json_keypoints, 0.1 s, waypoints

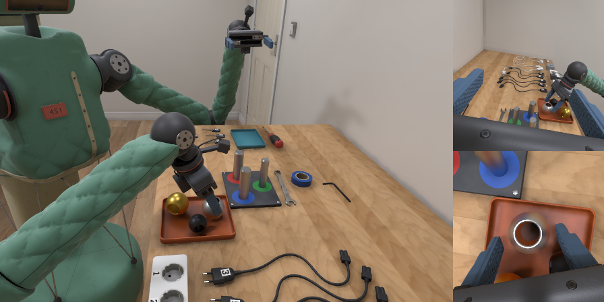R 712 -36 49, 22 34 -92, 85 -53 1, 67. L 615 341 363, 62 -78 -7, -78 -62 -7, 110. Camera 1005 -511 481, -42 78 -46, 87 49 5
{"right": {"points": [685.7, -75.9, 159.4, 674.9, -12.6, 49.0, 749.2, -58.7, 49.9]}, "left": {"points": [540.2, 434.7, 371.5, 563.8, 300.9, 358.7, 665.7, 381.2, 367.3]}}

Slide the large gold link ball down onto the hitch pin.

{"right": {"points": [687.8, -64.3, 192.0, 658.1, -28.0, 73.3, 739.9, -58.5, 75.6]}, "left": {"points": [540.3, 434.8, 371.3, 563.9, 301.0, 358.5, 665.8, 381.3, 367.2]}}
